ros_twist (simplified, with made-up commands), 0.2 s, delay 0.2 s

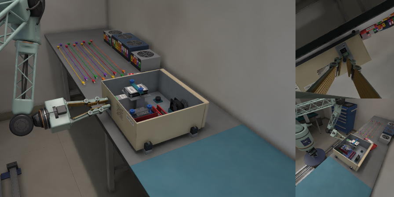R 602 360 892, 100 0 0, 0 81 58, 19. Base. Camera 282 -554 1512, 44 73 -52, 87 -49 5

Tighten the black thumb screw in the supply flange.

twist: {linear: {x: -0.006, y: -0.002, z: 0.003}, angular: {x: -1.54, y: 0.01, z: 0.00}}
gripper: {position: 0.019}
cmd_vel: {linear: {x: 0.000, y: 0.000}, angular: {z: 0.00}}
